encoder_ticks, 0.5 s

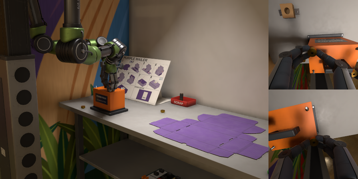R joints -17 -11 106 36 -79 111, 383 -62 946, 0 -1 -100, -11 -99 1, 14, tips 0 -16 144, 12 15 145, -12 15 146. L joints -13 3 91 39 -89 96, 463 61 943, 1 1 -100, -14 -99 -1, 15, tips 0 15 144, 12 -18 146, -12 -15 146. Torso joints 813. Base. Camera -584 -1236 1285, 68 70 -22, 72 -70 1
1854,1920,3253,2462,1146,3313,14,0,-16,144,12,15,145,-12,15,146,1896,2081,3083,2492,1032,3145,15,0,15,144,12,-18,146,-12,-15,146,813,0,0,2048

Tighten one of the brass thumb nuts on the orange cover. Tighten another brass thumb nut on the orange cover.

1847,1900,3270,2443,1214,3392,21,0,-20,144,12,19,146,-12,19,146,1897,2101,3062,2499,969,3068,21,0,19,145,12,-22,147,-12,-19,146,813,0,0,2048
